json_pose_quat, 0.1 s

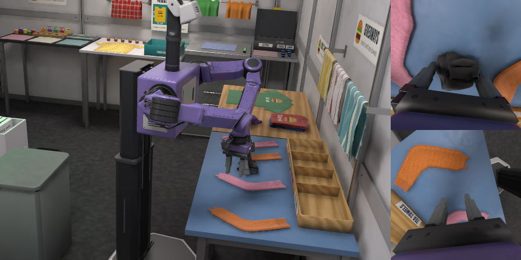R 399 -241 943, 0 0 -100, -99 13 0, 42. L 407 75 815, 26 1 -97, -5 100 0, 92. Base. Camera 637 -1746 1709, -24 90 -37, 96 28 6
{"right": {"position": [0.399, -0.241, 0.943], "rotation": [0.000, 0.661, -0.750, 0.003], "gripper": 0.042}, "left": {"position": [0.407, 0.075, 0.815], "rotation": [0.131, -0.023, 0.991, 0.003], "gripper": 0.092}, "base": [0.000, 0.000, 0.000]}

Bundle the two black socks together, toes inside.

{"left": {"gripper": 0.083}}
